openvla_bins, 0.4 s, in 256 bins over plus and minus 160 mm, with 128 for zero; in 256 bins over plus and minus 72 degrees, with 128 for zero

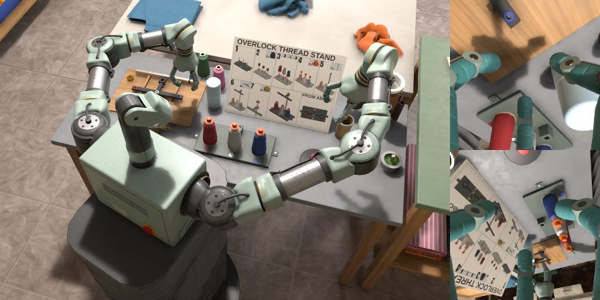R 355 -131 1348, -26 47 85, -92 15 -37, 67, tips 0 -41 147, 36 21 147, -36 21 147. L -144 -263 1669, 0 61 80, 37 -74 56, 56, tips 0 36 146, 31 -18 146, -31 -18 146. Base. Camera 1321, -1 -59 -81

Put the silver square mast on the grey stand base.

128 128 128 128 128 128 121 128 128 128 128 128 128 128 128 128 100 91 181 130 123 122 100 128 128 128 128 128 128 128 128 128 128 128 128
